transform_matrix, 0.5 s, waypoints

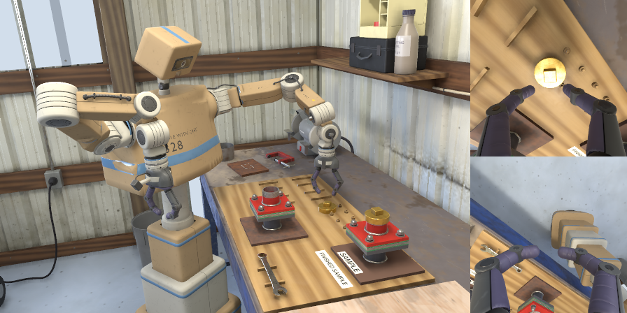R 301 -303 242, 0 0 -100, -100 0 0, 24, tips 0 -21 130, 0 20 130. L 447 369 97, 0 -1 -100, 99 16 -1, 42, tips 0 30 146, 0 -29 147. Base. Camera 1109 -952 740, -61 73 -32, 78 62 -7
right matrix: -0.003 -1.000 0.001 0.301 -1.000 0.003 0.005 -0.303 -0.005 -0.001 -1.000 0.242; gripper: 0.024; thumb: 0.000 -0.021 0.130; index: 0.000 0.020 0.130
left matrix: -0.162 0.987 -0.005 0.447 0.987 0.162 -0.010 0.369 -0.009 -0.006 -1.000 0.097; gripper: 0.042; thumb: 0.000 0.030 0.146; index: 0.000 -0.029 0.147
base: 0.000 0.000 0.000

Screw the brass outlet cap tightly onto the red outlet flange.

right matrix: -0.003 -1.000 0.000 0.301 -1.000 0.003 0.005 -0.303 -0.005 0.000 -1.000 0.242; gripper: 0.025
left matrix: -0.165 0.986 0.002 0.450 0.986 0.165 -0.006 0.377 -0.006 0.001 -1.000 0.080
